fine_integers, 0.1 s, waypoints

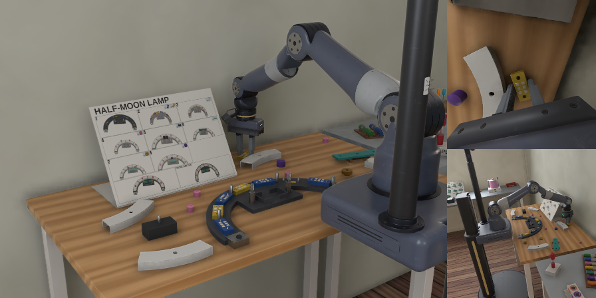R 694 -1 14, 0 0 -100, 90 44 0, 30. Base. Camera -697 984 612, 80 -51 -32, -55 -84 -1
69426,-53,1394,-16643,-26619,40,2959,0,0,0

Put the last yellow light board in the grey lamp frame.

69411,-27,1435,-16659,-26621,19,2238,21,-18,1
